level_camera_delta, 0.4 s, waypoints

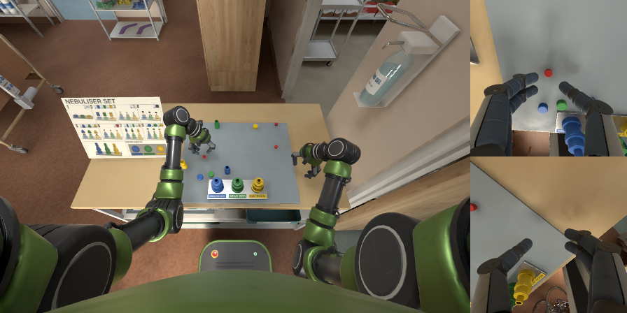R 288 724 355, 0 100 1, 70 1 -72, 51, tips 0 -35 145, 12 33 146, -12 33 147. L -152 751 460, -3 100 0, 100 3 -5, 32, tips 0 25 145, 12 -24 147, -12 -24 147. Base. Head 0 60. Camera 1652, 0 87 50, 100 0 0

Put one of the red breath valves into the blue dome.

R500500500500500500501t500500500i500500500m500500500 L501548500500500500489t500495500i500505500m500506500 B500500500 E500500
